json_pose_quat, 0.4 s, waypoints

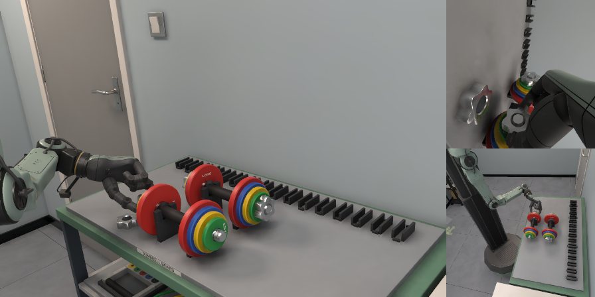R 322 314 87, 53 -69 -49, 80 60 3, 27, tips 19 24 149, 20 87 150, 8 53 78, -14 50 70. Base. Camera 387 -696 554, 13 93 -33, 98 -17 -8
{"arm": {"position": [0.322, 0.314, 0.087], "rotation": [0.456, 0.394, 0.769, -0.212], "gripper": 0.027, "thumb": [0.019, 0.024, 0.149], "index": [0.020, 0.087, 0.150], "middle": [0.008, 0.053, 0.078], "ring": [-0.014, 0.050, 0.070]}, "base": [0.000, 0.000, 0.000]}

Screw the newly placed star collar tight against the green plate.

{"arm": {"position": [0.330, 0.318, 0.083], "rotation": [0.504, 0.441, 0.734, -0.113], "gripper": 0.012, "thumb": [0.024, 0.065, 0.134], "index": [0.026, 0.049, 0.136], "middle": [0.008, 0.054, 0.076], "ring": [-0.014, 0.051, 0.068]}, "base": [0.000, 0.000, 0.001]}
